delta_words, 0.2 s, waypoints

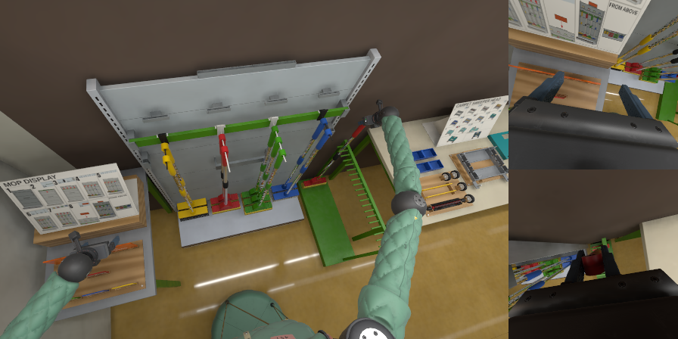R 736 1154 847, -10 91 41, 97 0 24, 30. L -497 1064 148, -12 86 49, 97 0 24, 102. Base. Camera 1355, 8 91 41, 100 -9 0

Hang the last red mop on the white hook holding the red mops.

R up 15 tipaway 1 close 4 L right 0 tipaway 0 B500500500
